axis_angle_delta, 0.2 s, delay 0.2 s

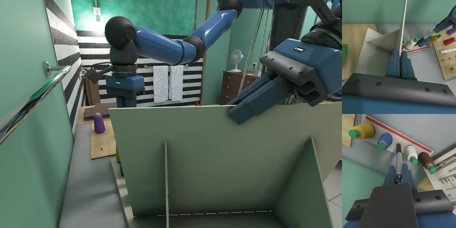R 712 -175 252, 0 0 -100, -26 96 0, 17. L 710 133 353, 41 -60 -69, -70 -69 18, 7. Base. Camera 967 227 443, -69 -63 -36, -68 73 2

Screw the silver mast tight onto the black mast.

right position: 0.0 -0.1 0.0; rotation: -0.16 -0.99 0.00 0.5; gripper: 3.2
left position: 0.0 0.0 0.1; gripper: 0.0
base: 0.0 0.0 0.0
